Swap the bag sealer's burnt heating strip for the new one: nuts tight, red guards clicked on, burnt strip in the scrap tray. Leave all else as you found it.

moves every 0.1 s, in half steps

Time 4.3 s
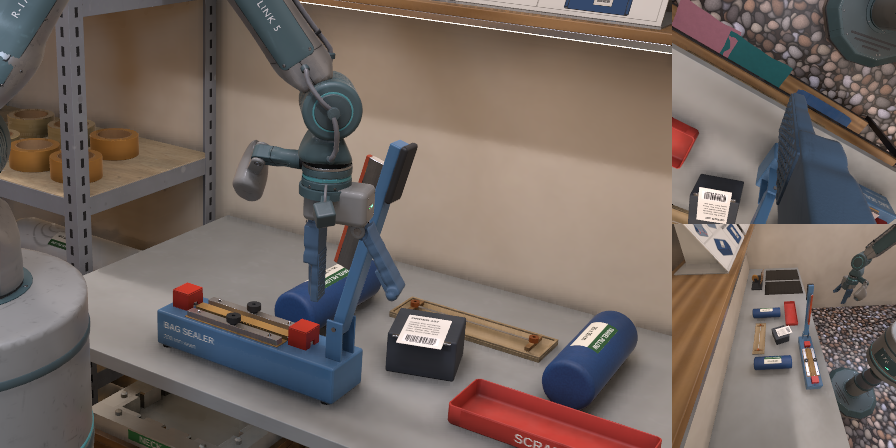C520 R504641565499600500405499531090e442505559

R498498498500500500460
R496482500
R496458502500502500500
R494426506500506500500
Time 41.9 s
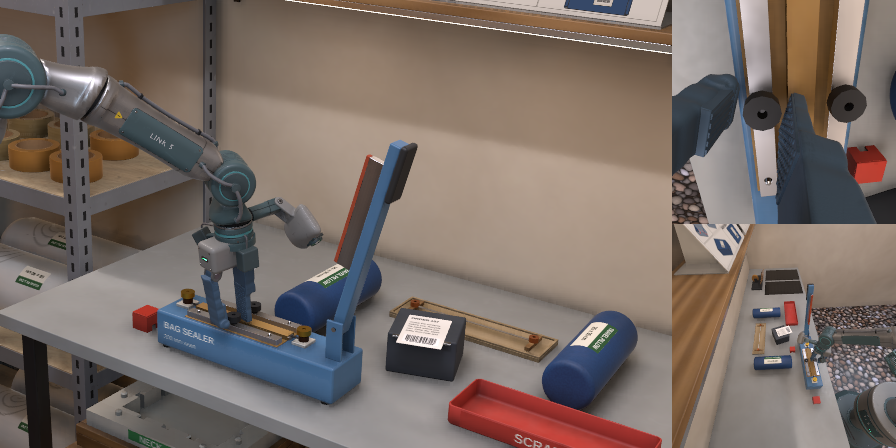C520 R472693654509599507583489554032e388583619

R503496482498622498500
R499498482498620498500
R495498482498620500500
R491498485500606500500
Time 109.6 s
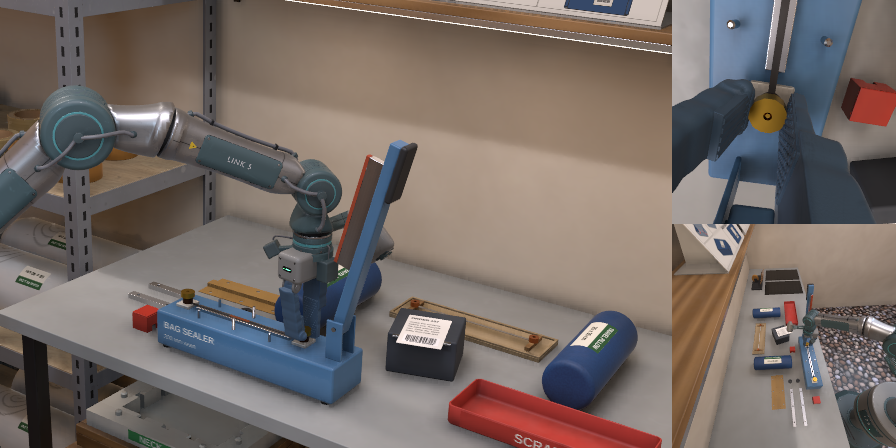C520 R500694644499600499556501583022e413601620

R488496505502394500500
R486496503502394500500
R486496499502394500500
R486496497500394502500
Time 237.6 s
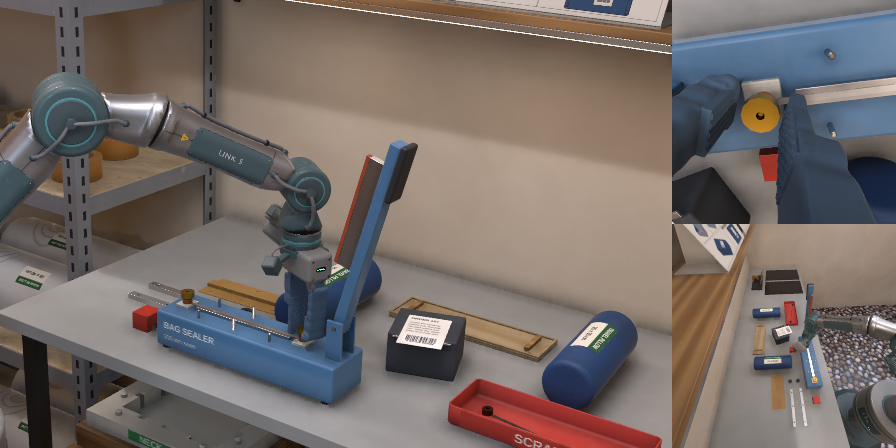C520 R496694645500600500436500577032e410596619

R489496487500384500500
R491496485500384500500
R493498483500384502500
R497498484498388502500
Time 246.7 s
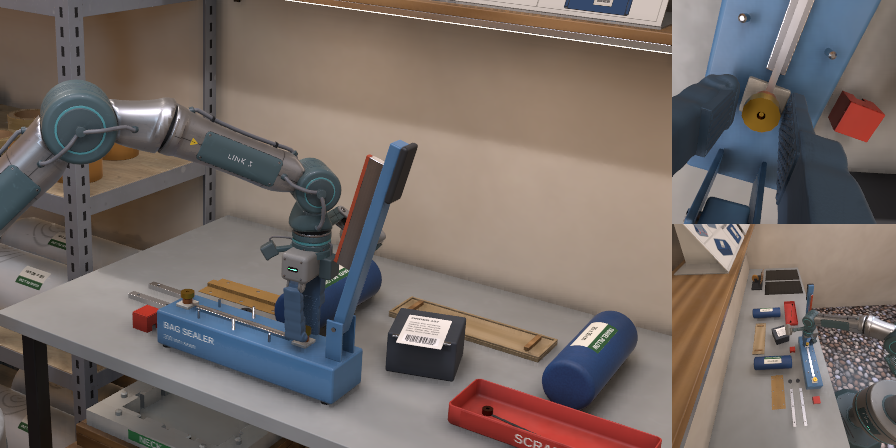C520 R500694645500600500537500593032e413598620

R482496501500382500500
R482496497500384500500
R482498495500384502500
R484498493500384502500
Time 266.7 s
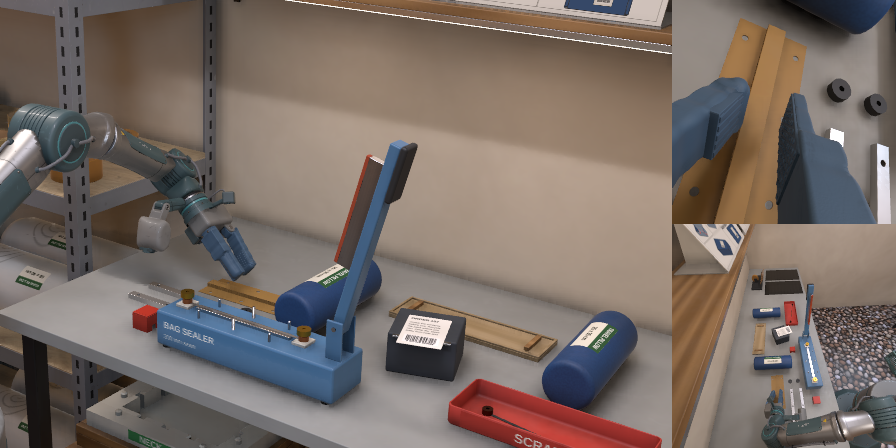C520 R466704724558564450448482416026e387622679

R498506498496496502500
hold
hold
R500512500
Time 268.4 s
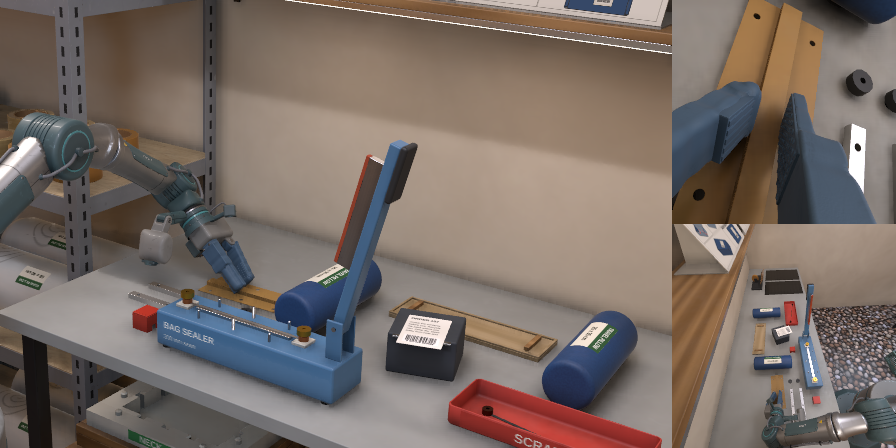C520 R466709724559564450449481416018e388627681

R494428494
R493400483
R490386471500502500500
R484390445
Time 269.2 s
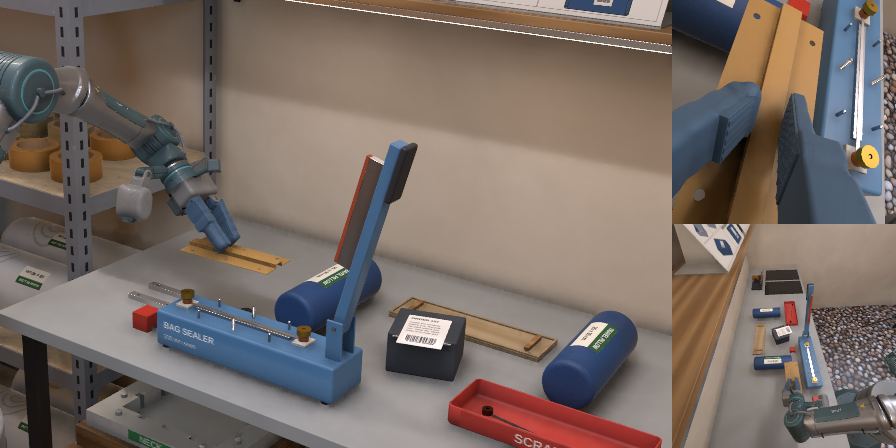C520 R460680698559563450448481416018e380596659

R495498371
R509500370500504502500
R523500373
R531506382498504502500
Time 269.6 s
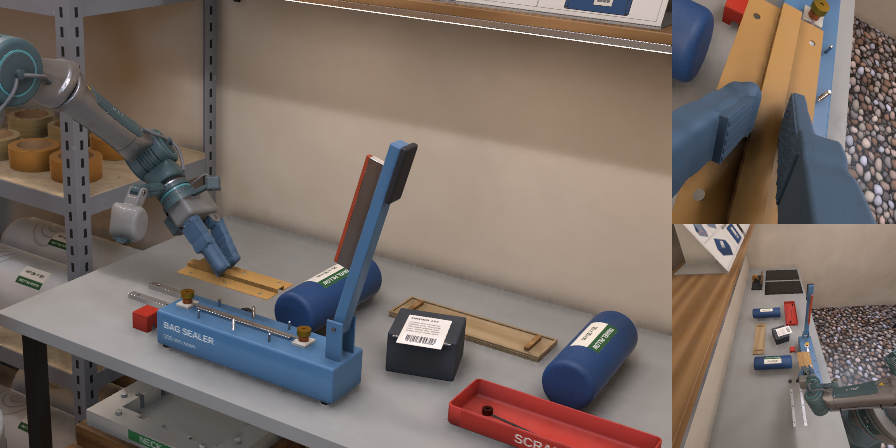C520 R464680671557564449447481417018e378586644

R530514396
R521524427
R511528459
R503520484
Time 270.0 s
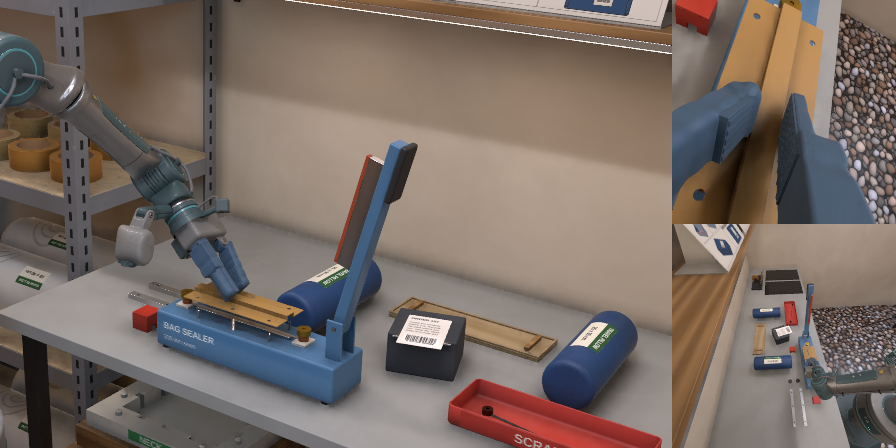C520 R468685658557564448447480418018e380584638

R498506494
hold
hold
R500504500
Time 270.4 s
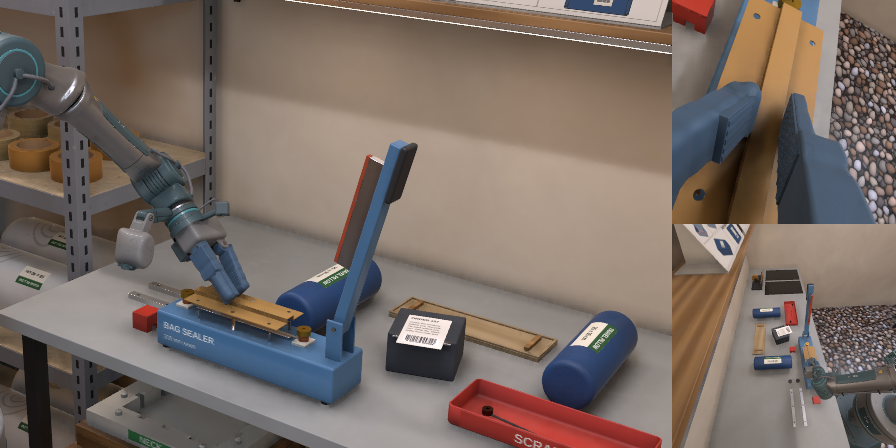C520 R468686657557564448447480418018e381584638

R500512500
R498520500
R496522498
R498524498
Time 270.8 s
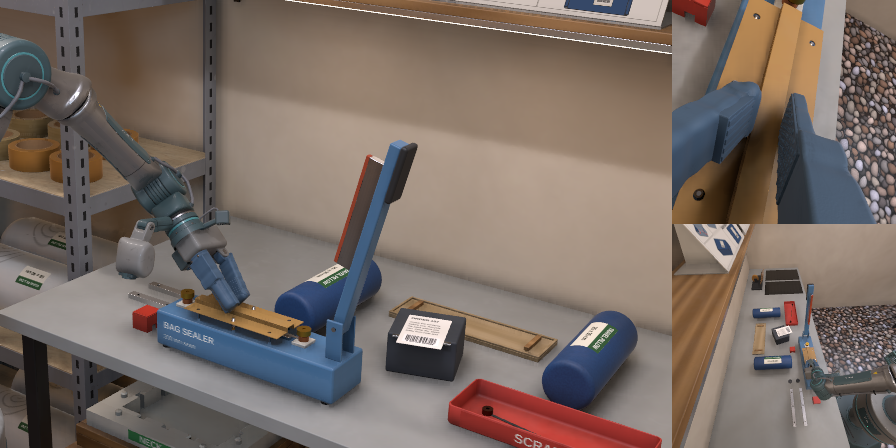C520 R468690657557564448447480418018e382585639

R498524500500502500500
R498514500
hold
hold
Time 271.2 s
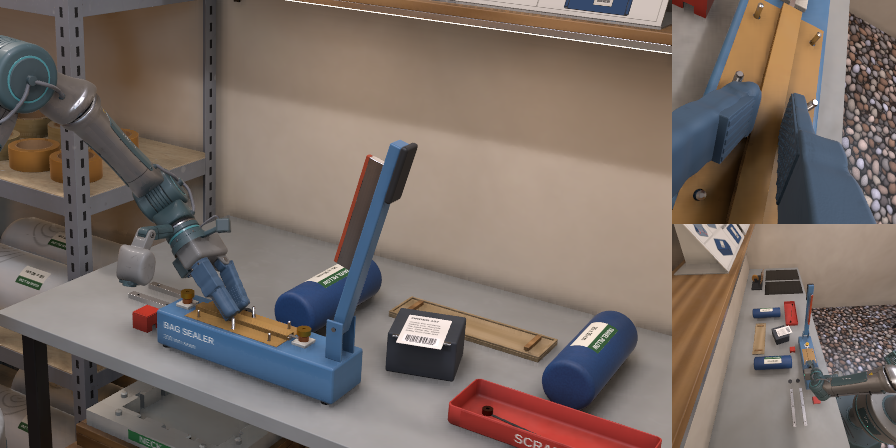C520 R468693657556564447446480418018e384587641

R498496498500500500510
R498498500500500500503
hold
hold
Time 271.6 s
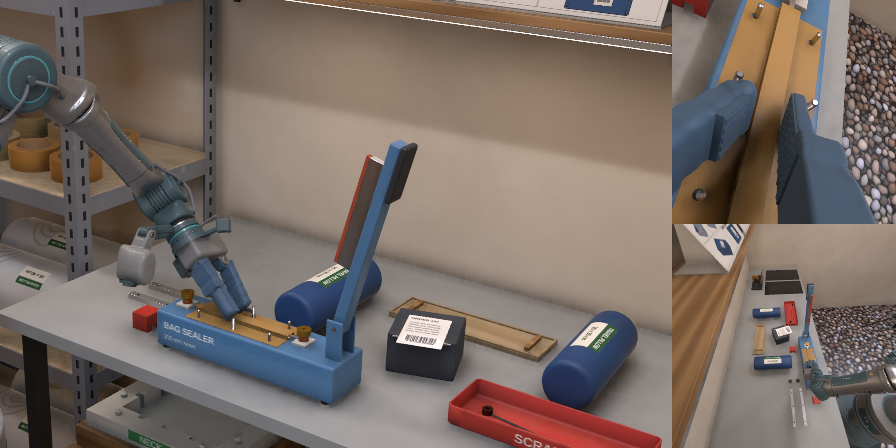C520 R468693657556564447446480418021e384587641

hold
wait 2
R496480498
R494464500
R487454511
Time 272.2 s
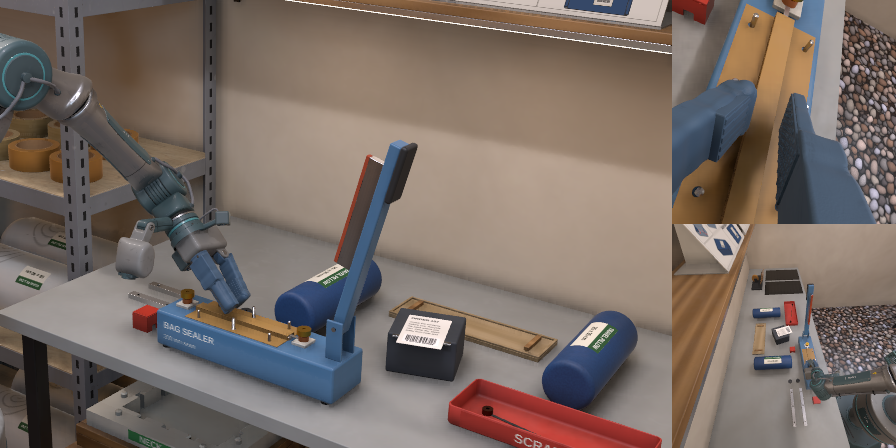C520 R468689658556564447446480418021e383586640

R478454528
R458466553500498498500
R442480574
R434494587
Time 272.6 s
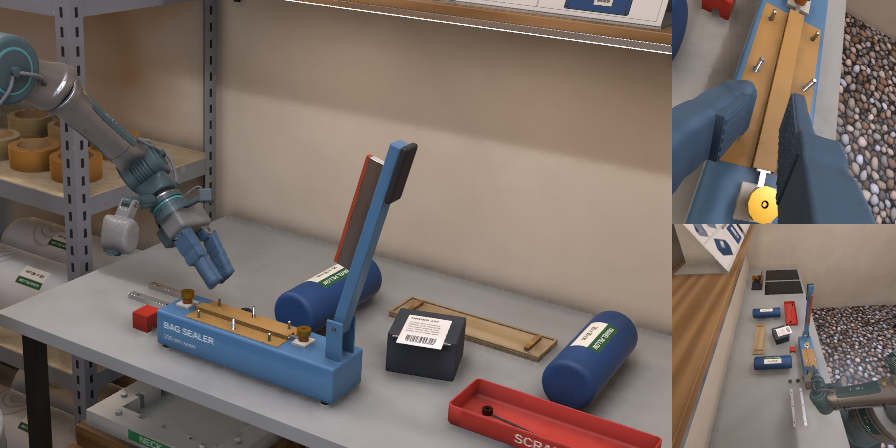C520 R458683670557563448447480418021e377584642

R433504591
R431514589
R432522587502500500500
R436534586
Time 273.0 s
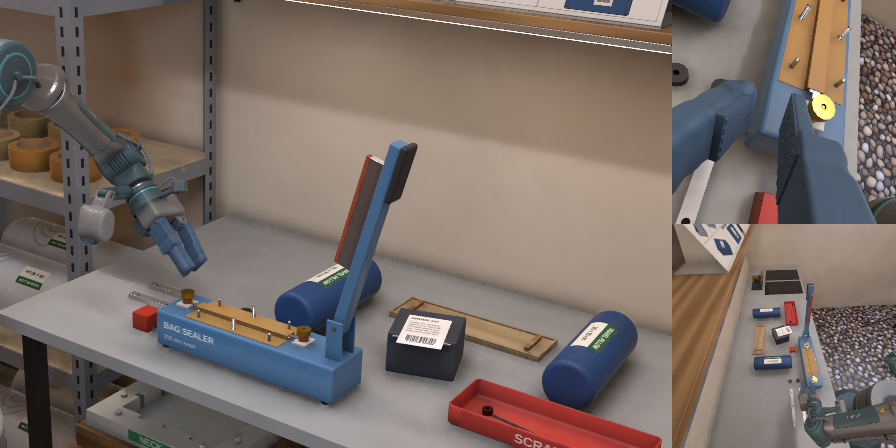C520 R444687689557563448447481418021e373589652

R440548578
R453564561
R467570542502498500500
R482562523
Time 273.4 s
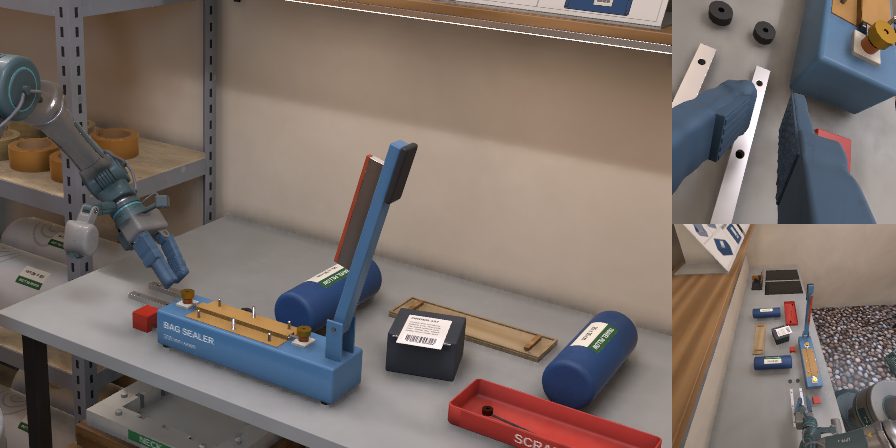C520 R435700701558563448447481417021e371597665

R491544509
R498522502
hold
hold
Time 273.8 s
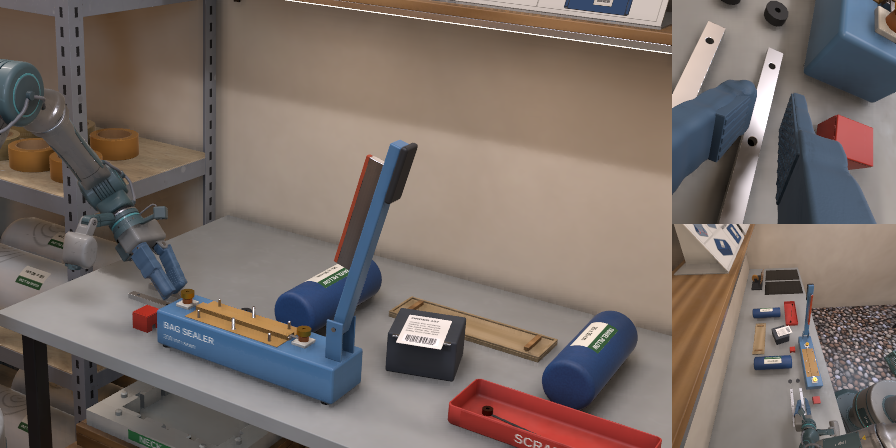C520 R435704702558563449447481417021e372600668

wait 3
R500498498
hold
R500498498
hold
hold
R500512498
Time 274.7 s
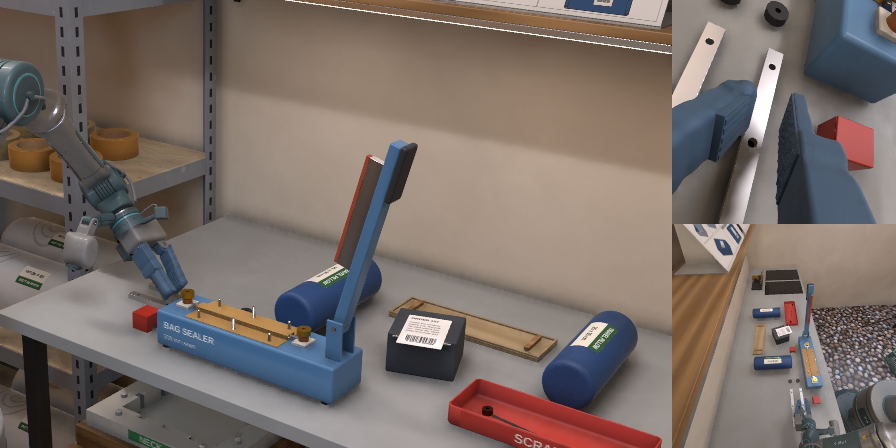C520 R435705702558564449447481417021e372600668

R500528500
R500534500
R500528502
R502514502
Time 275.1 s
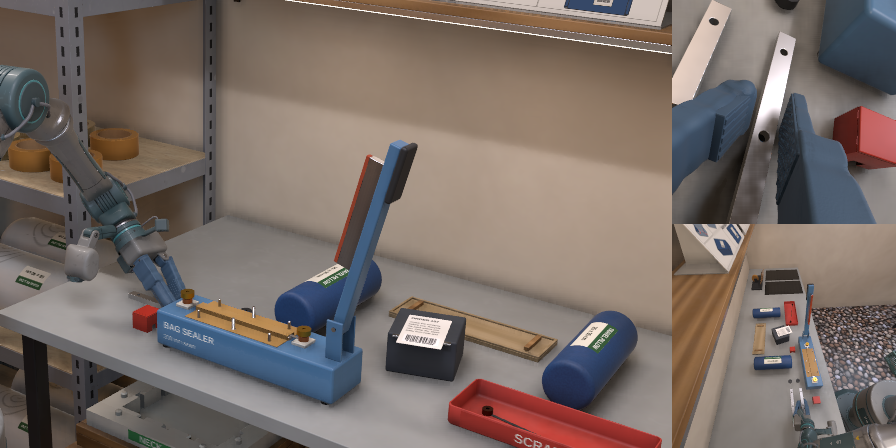C520 R435711702558564449447481417021e373604671

R502502502500500500479
R500498500
hold
hold
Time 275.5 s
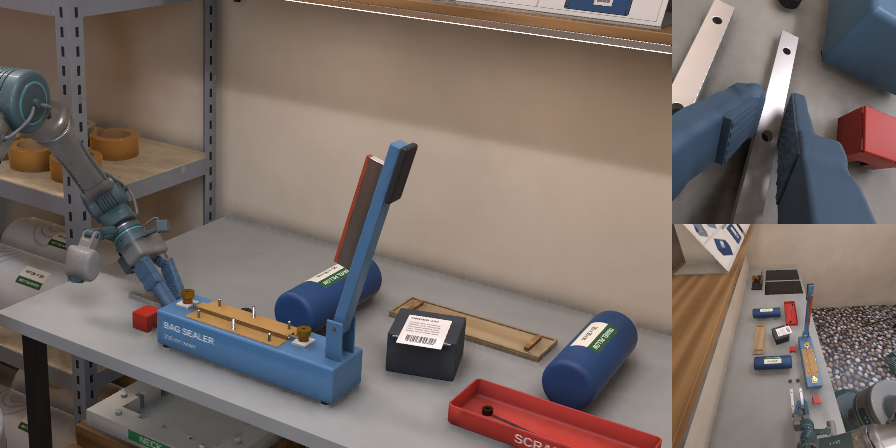C520 R436711702558564448447481417015e373604671

hold
hold
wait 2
R500492498
R500482498
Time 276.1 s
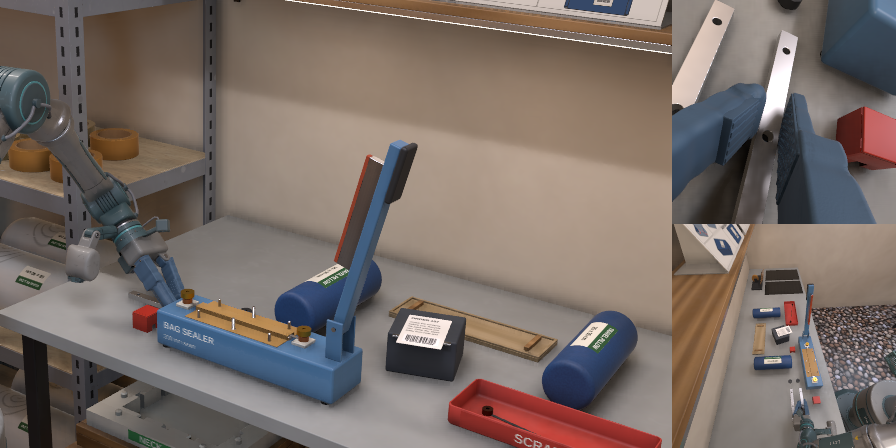C520 R436711702558563449447481417015e373604671

R502460494
R509438489
R526418472
R543412455
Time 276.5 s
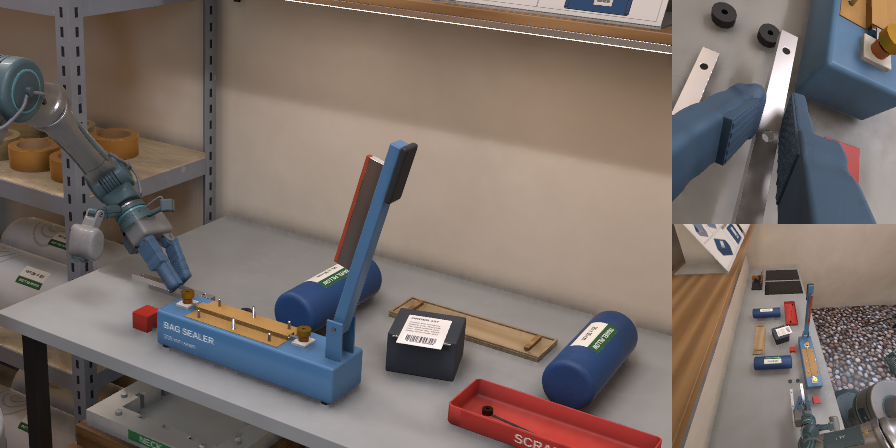C520 R440698699558564449447481417015e373598665

R561424436498502500500
R572442425
R578460417
R580470416
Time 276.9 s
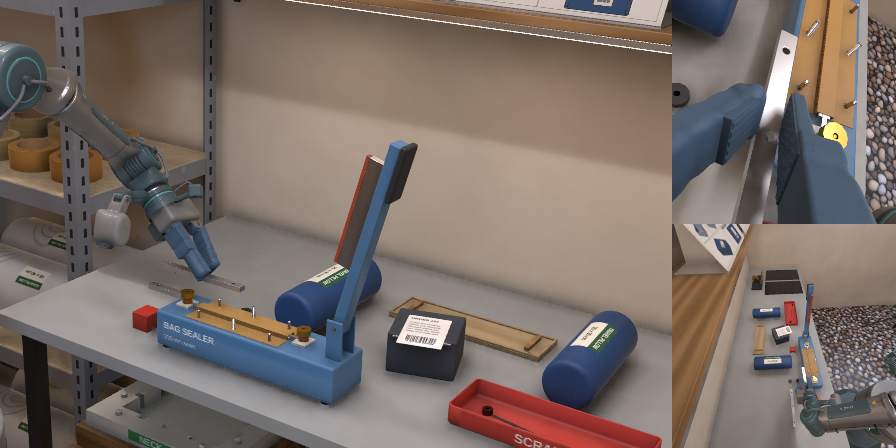C520 R455687683557564448447480418015e377590653

R582480414498500500500
R582486414
R578494417
R569498427
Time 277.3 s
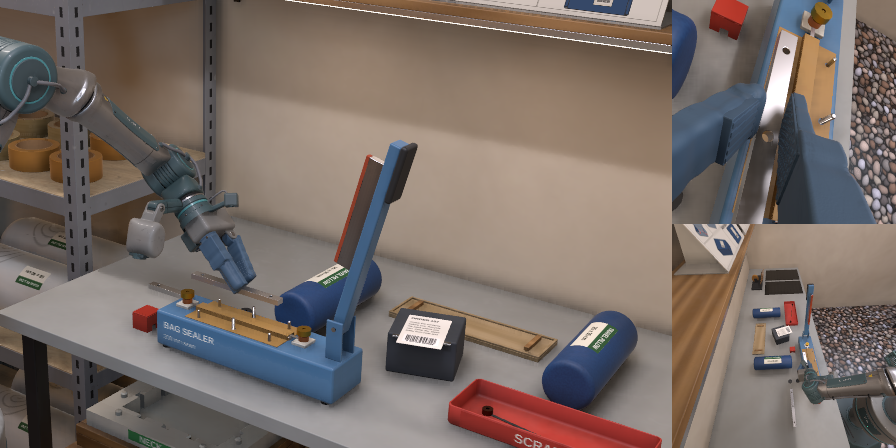C520 R473685666556564448447479418015e383588644

R552502446
R535506464
R515504483
R502500494
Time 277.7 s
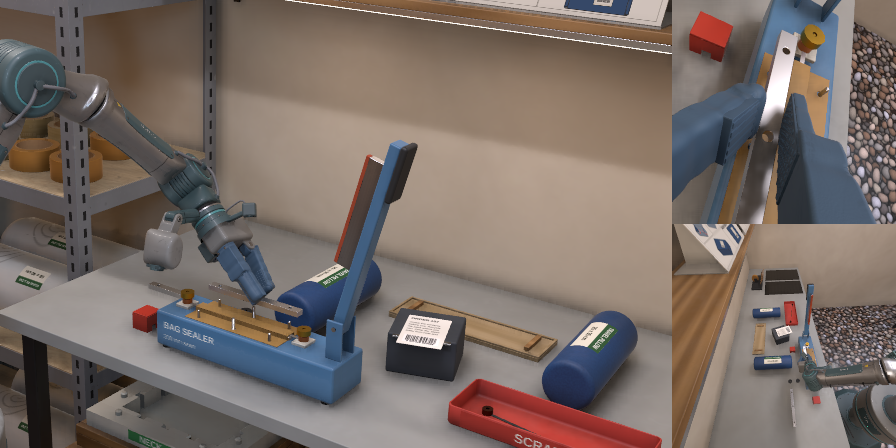C520 R479686660557564448447480418015e387588641

hold
hold
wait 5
R496504500
R496510500498500502500
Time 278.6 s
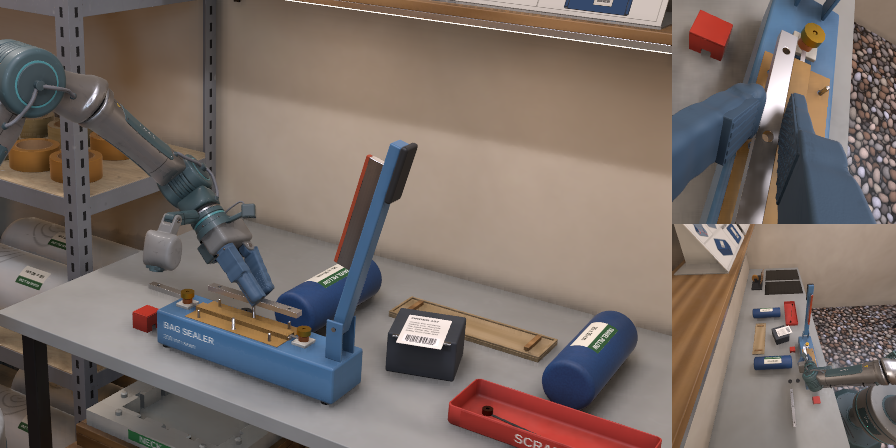C520 R479687660557564447447479418015e387589641

R498518500
R498520498
R498522498
R496520498
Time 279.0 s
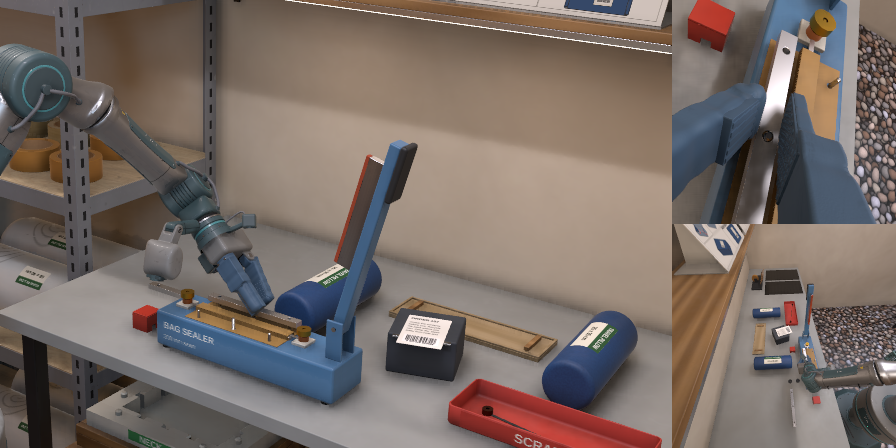C520 R479692660556563447447478418015e389590643

R498512500
R498502500
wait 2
R498498498500500500510
R498498500500502500503
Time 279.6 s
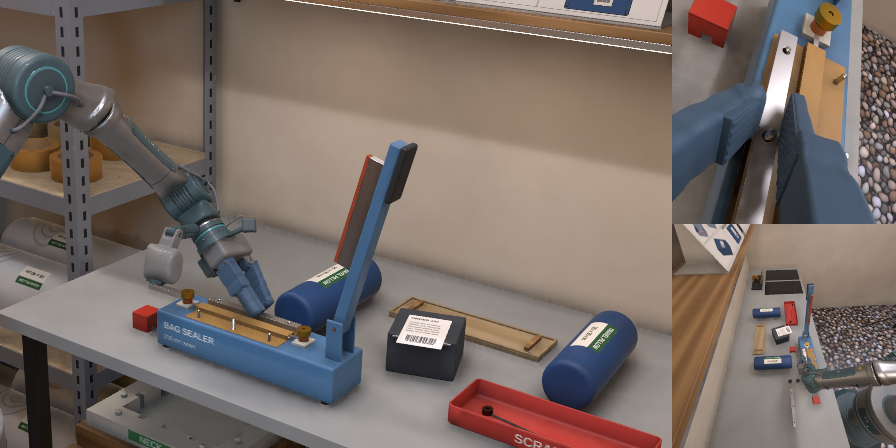C520 R479694660556564447447478418015e390591643

hold
hold
hold
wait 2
R498482498
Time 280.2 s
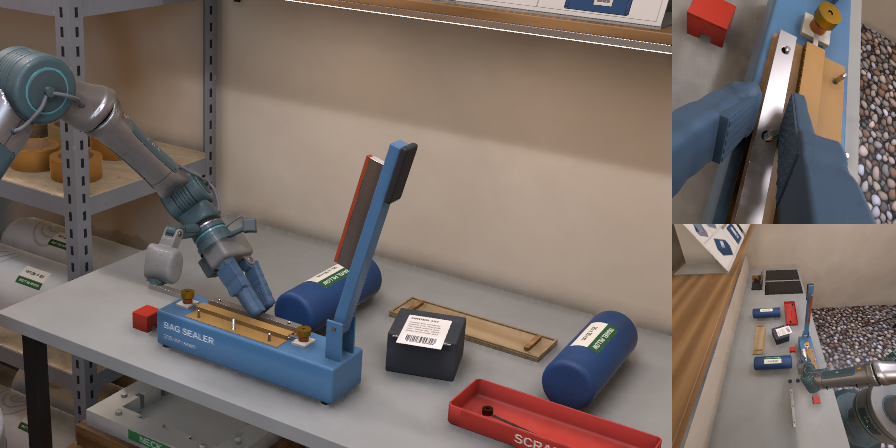C520 R479694660555564446446478419018e390592644

R496466500504502496504
R491456507517514485500
R484460521532530470500
R475466542547544457500
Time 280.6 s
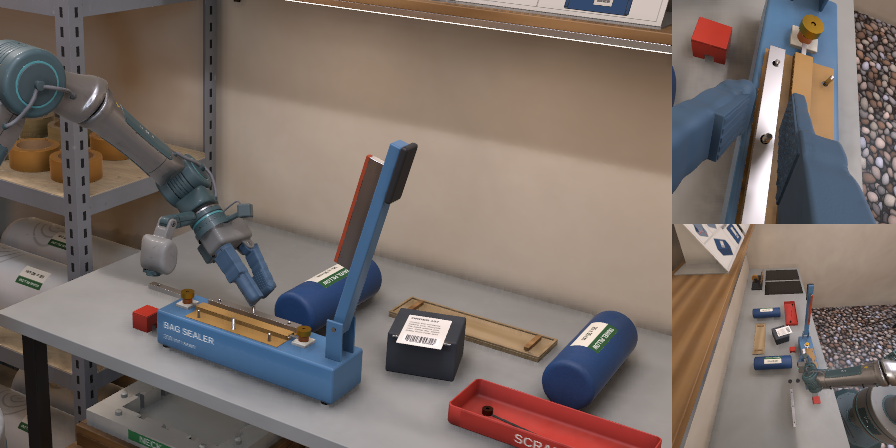C520 R478686662557564448436494423022e387588641

R463476562558554450500
R459486571564560446500
R456494575566562445500
R457500573568562445500
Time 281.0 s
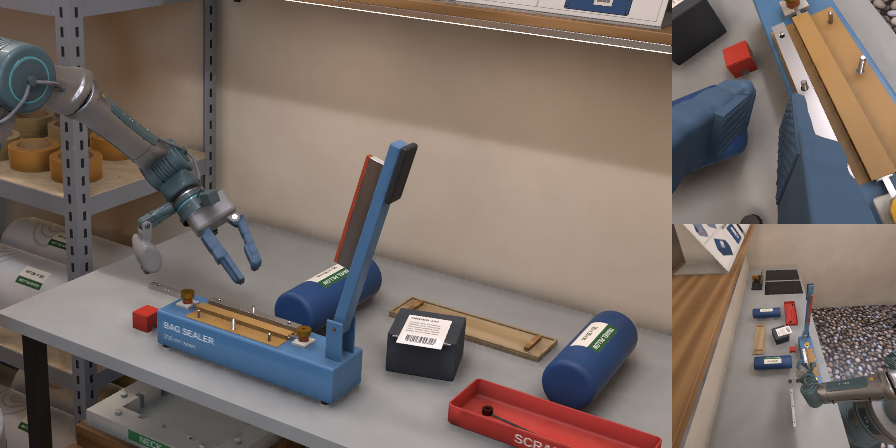C520 R470684676560564452420549465022e382588646

R456502575570562447500
R457504573572562449500
R457506573572562451500
R457508573574560451500
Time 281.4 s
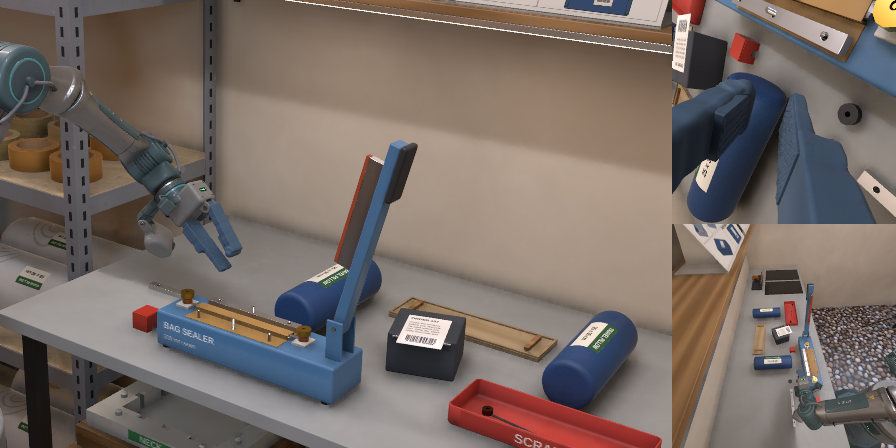C520 R461685692563564456444577532022e378591652

R457514573574560451500
R457518573574562453500
R459526569575562455500
R461534565577560455500
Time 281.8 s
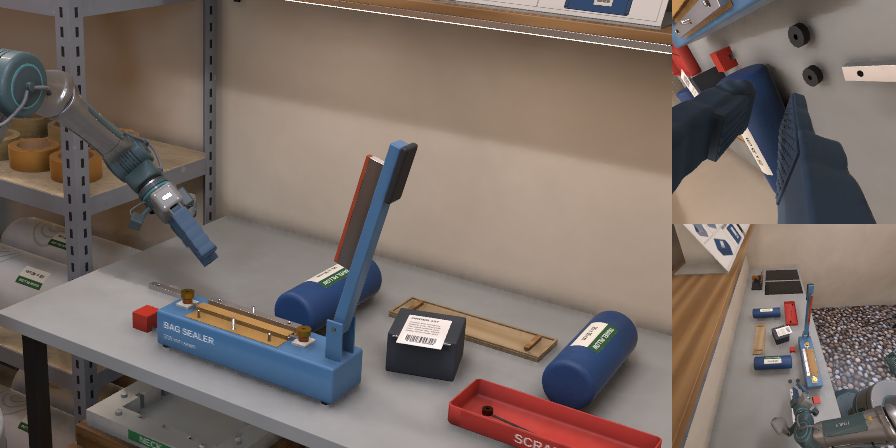C520 R452689707566564461496555583022e375595660

R466542560575560457500
R472550548571556461500
R480556533565550467500
R489546515552540474500
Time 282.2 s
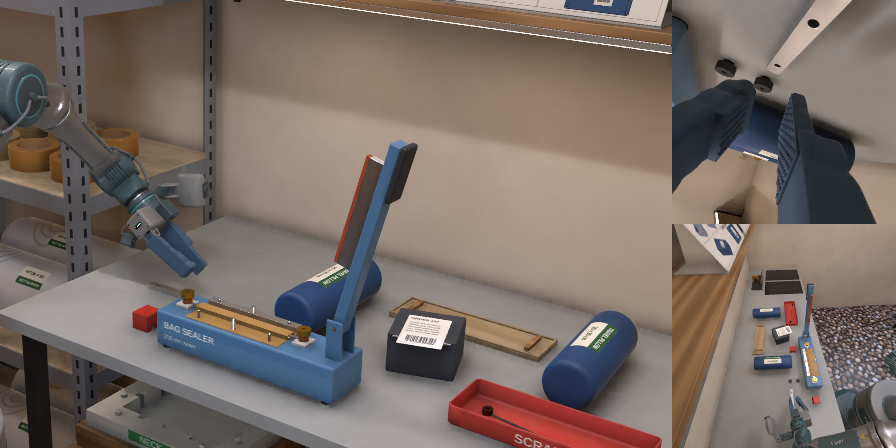C520 R446700717569564466542503591022e373601668

R493532508535528483500
R498516502519514491500
hold
hold
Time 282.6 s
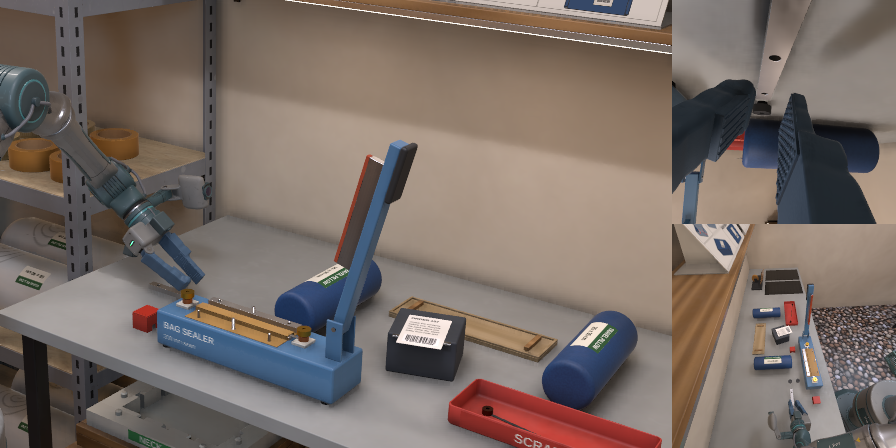C520 R446704719570564467553484583022e373603670

hold
hold
hold
R498514496
R498530496
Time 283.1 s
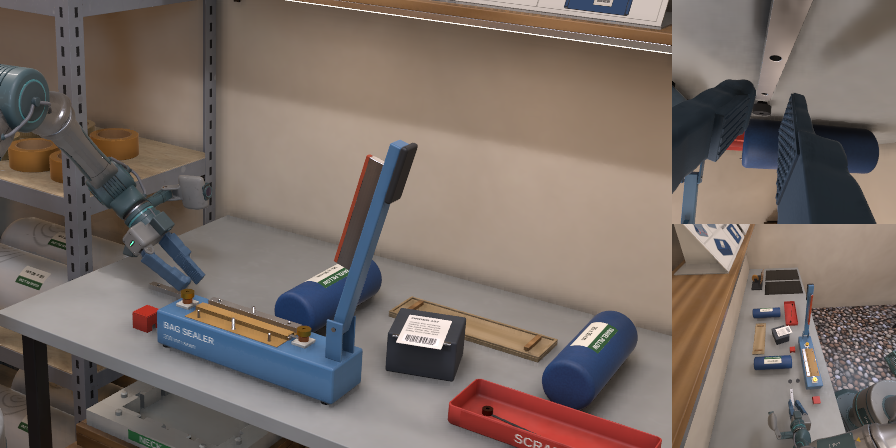C520 R446705718570564468553484583022e373604671

R498534496
R498524496
R496512496
R496504496500500500478
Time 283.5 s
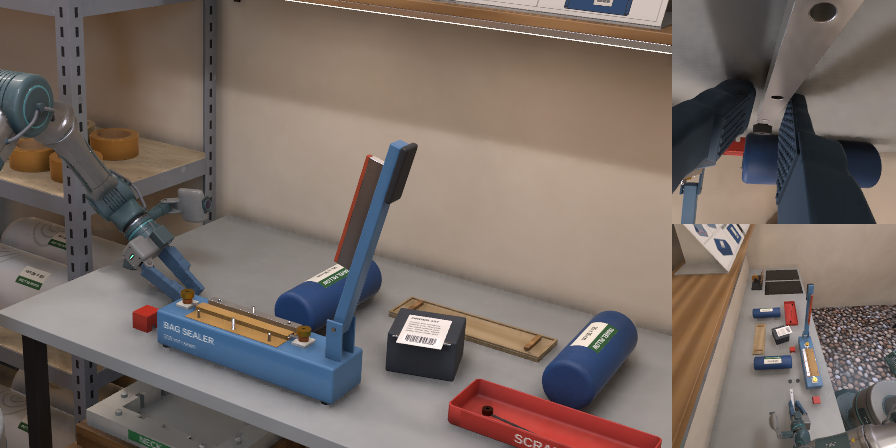C520 R445711718570564467553484583022e374606673

hold
hold
R498498498
hold
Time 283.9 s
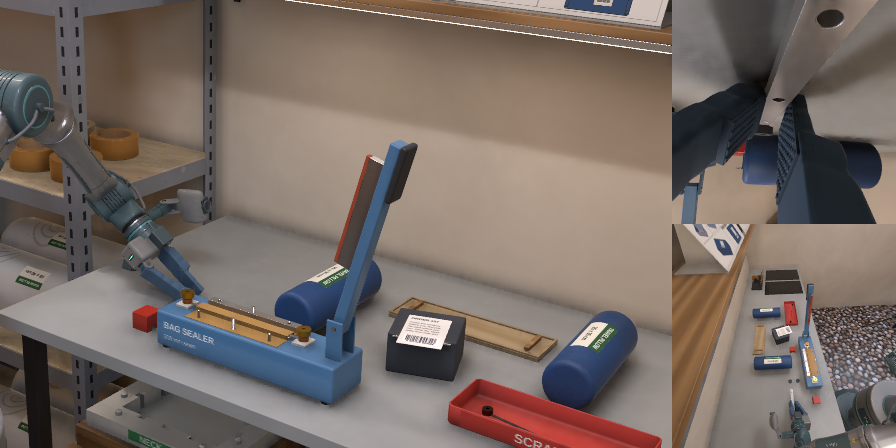C520 R445711717570564467553484583015e374606673

hold
R498492498
R498482498
R500460494
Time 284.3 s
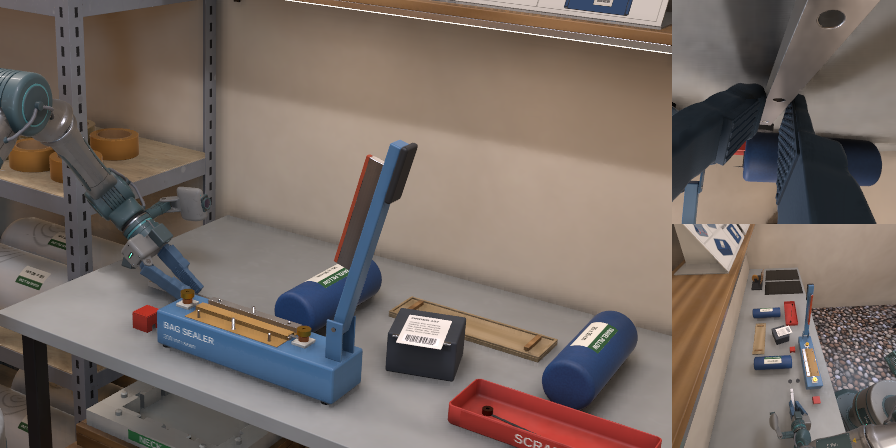C520 R445710717570564467553485583015e374606672

R505438484
R515420461502500498500
R525416438
R532426418
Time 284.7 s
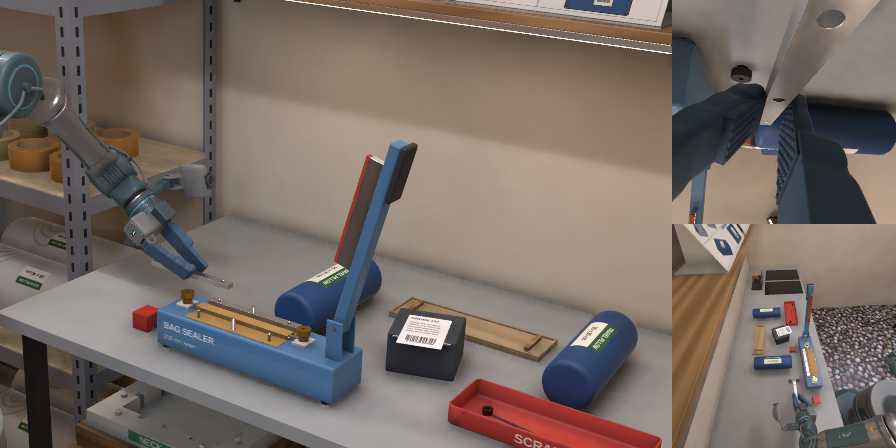C520 R449694708570564469552483583015e373596662

R537444404
R542460395
R542470391500500500500
R542478389
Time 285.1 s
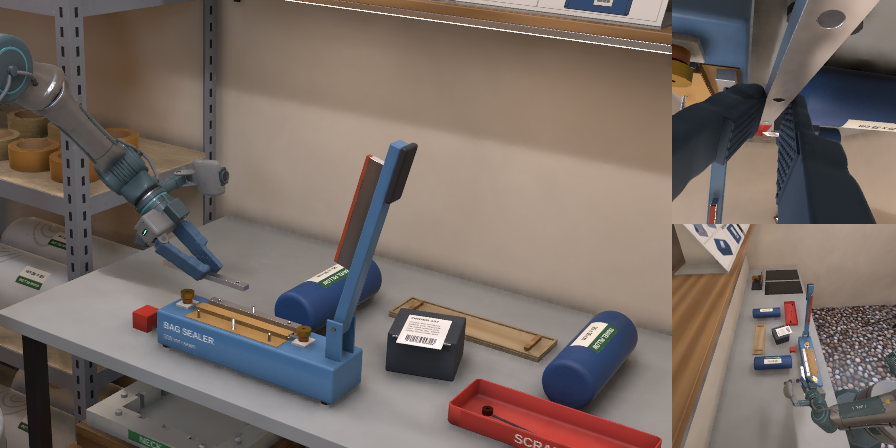C520 R458687687570564469552483584015e373586646

R542482389
R542488389
R542492391
R540496397
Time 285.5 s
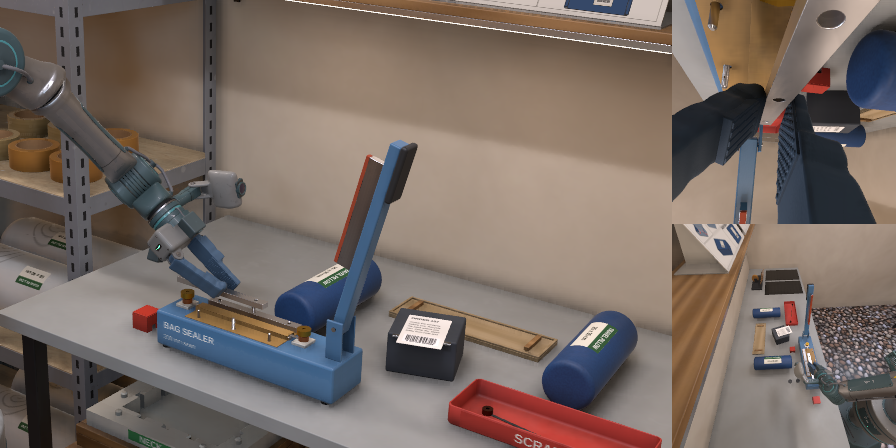C520 R468685664570564469552483583015e374580633

R535498408
R525502430500500498500
R515504453
R506504476
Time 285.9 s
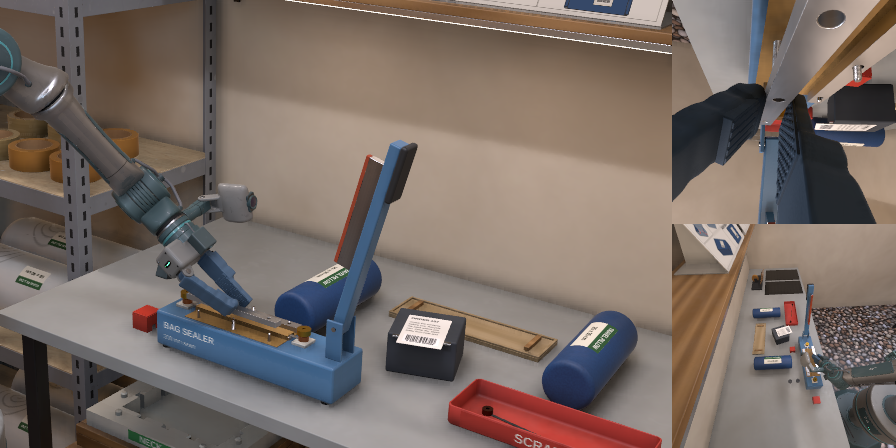C520 R473686651571564469552482583015e376578626

hold
hold
hold
R498502500500498500500
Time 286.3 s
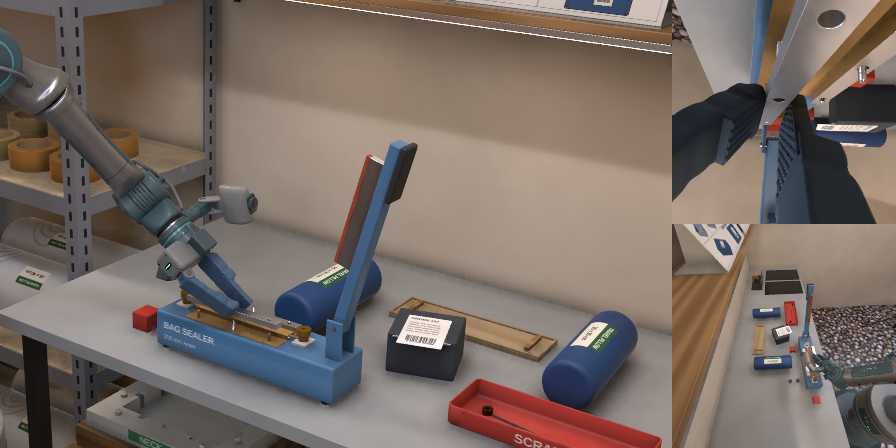C520 R473687650571564469552482584015e376578626

R498510500
R498516498
R498520498
R498522498
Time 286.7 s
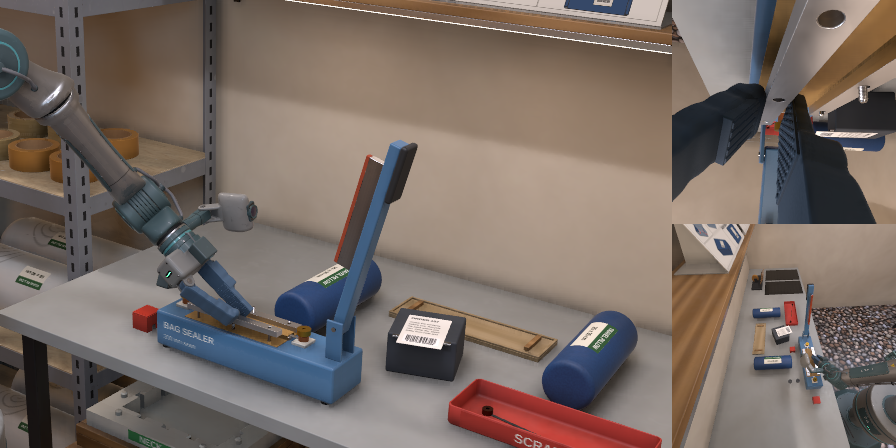C520 R473691650571564470552483584015e378579628

R496522500
R496512500
hold
hold
R498496498500500500510
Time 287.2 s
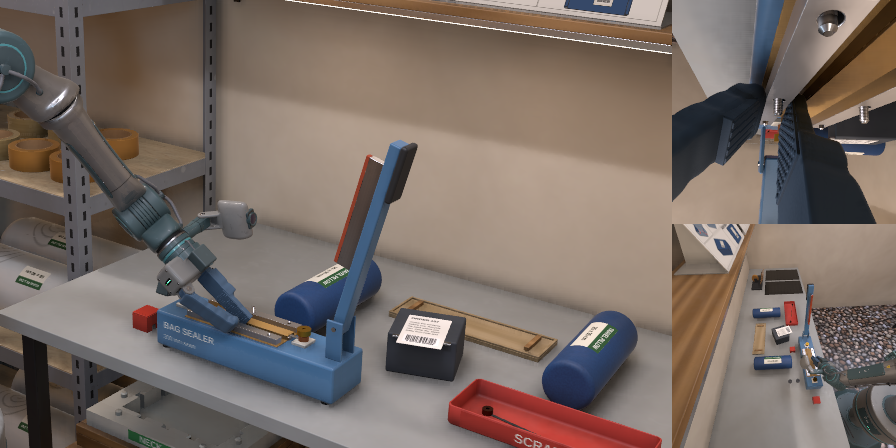C520 R473693650571564470552483584015e380581629

R498496498500500500503
hold
R498498500
hold
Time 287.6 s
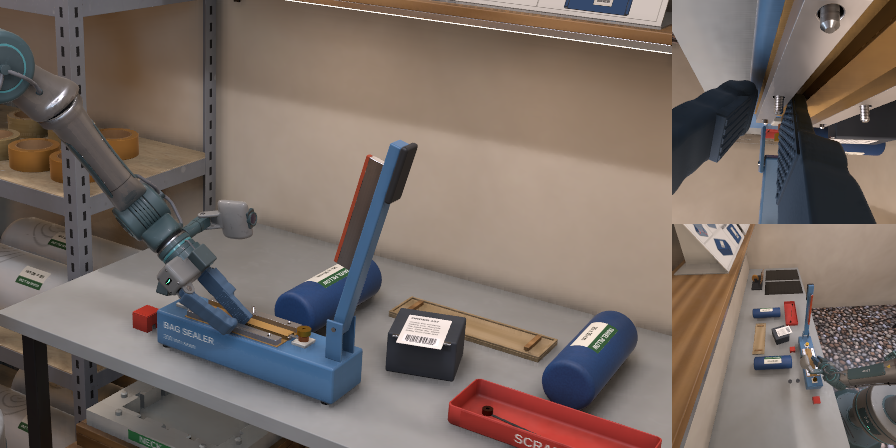C520 R473693650571564470552483584018e380581629

hold
hold
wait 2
R498482500500500500503
R498466500500498502520
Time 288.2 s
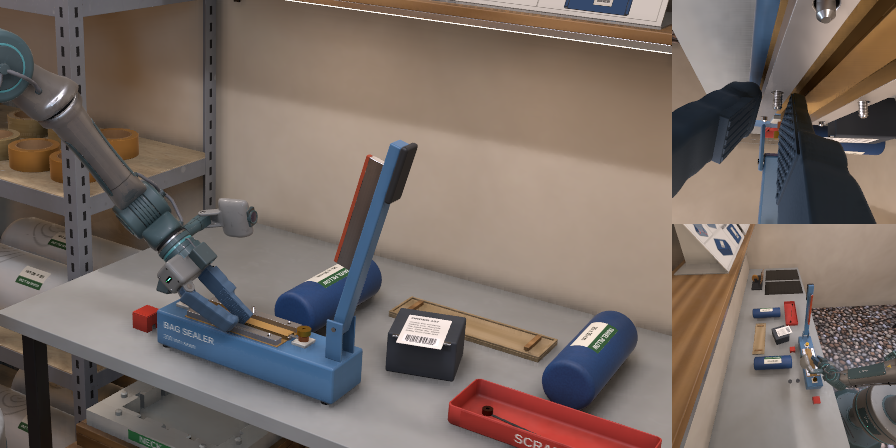C520 R473692651571564470552483584018e379580629

R496452506493488516500
R493450516484474531500
R487458541481462543500
R479472563480456549500
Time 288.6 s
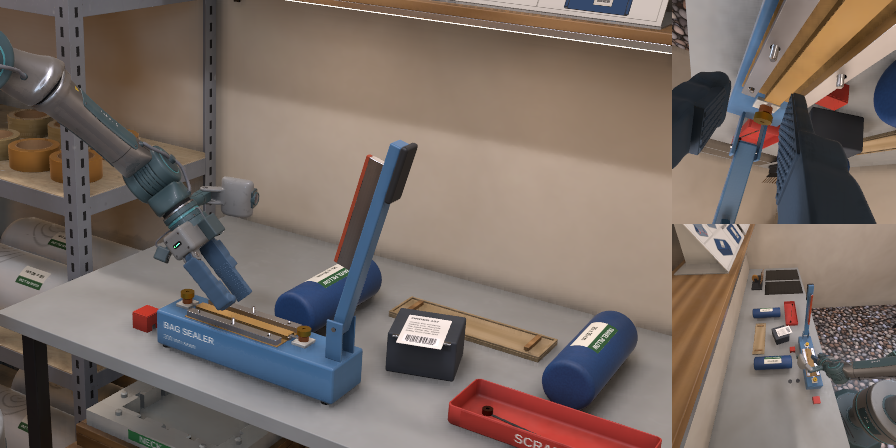C520 R472683657560576475535503594038e374577624

R474486580480448553500
R472500588482440555500
R471514592488432555500
R469528594492428556500
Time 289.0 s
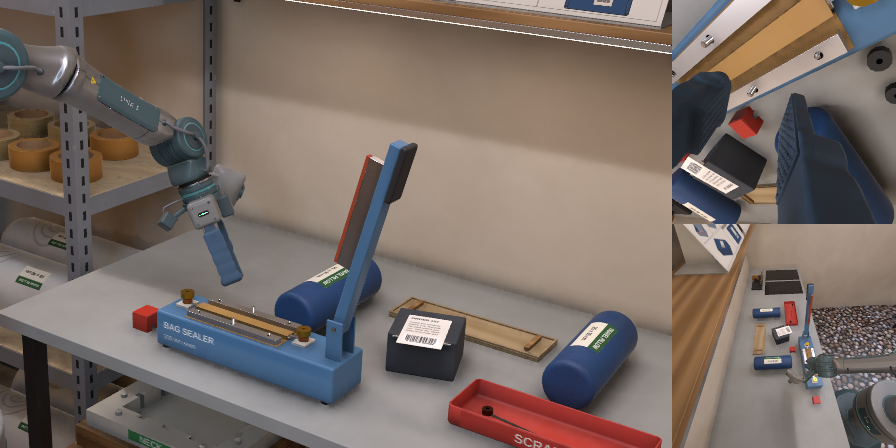C520 R466684675536592486487520597038e378580628

R470544588498424552500
R472560578502422550500
R478572559509426547500
R481578541513430543500
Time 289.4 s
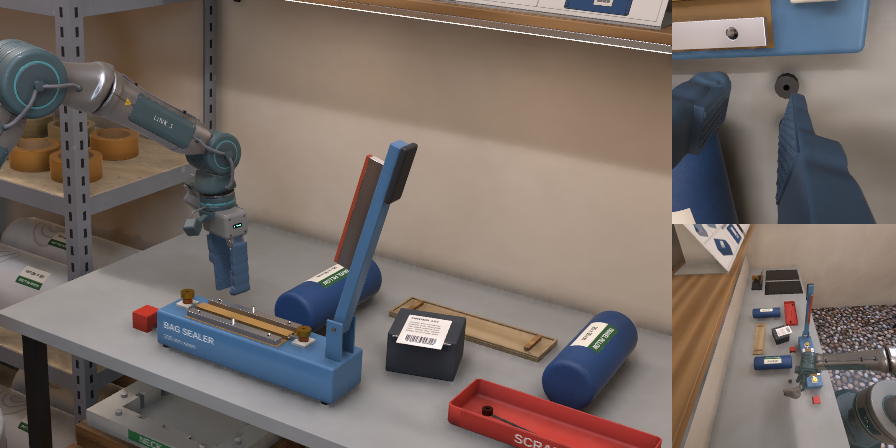C520 R461697690505600499434504575038e390588636

R486570521514440533500
R489554509512456523500
R492532501509474515500
R494514498
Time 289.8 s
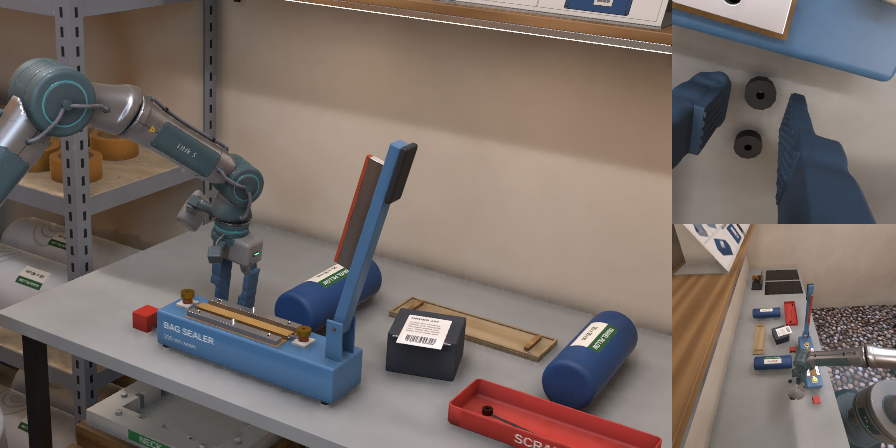C520 R459707693489599506416488553038e399595640

R498502498502498502500
hold
hold
R498508498
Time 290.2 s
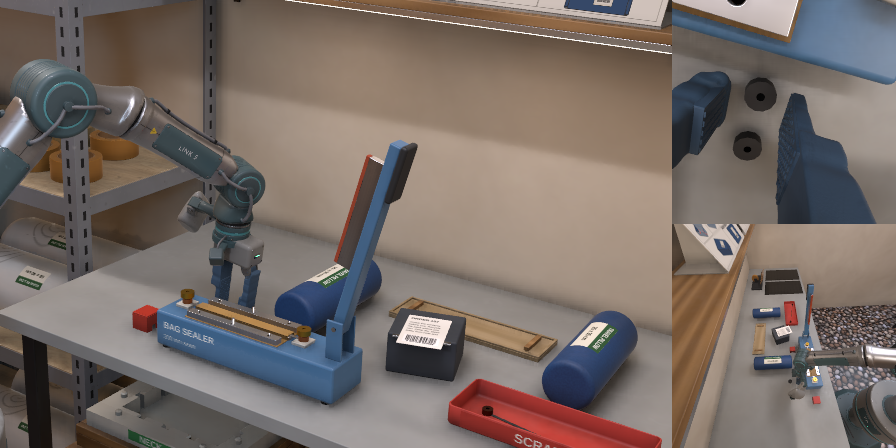C520 R460707693489599507416487553038e400595640

R498520496
R498530496
R500532498
R500520498
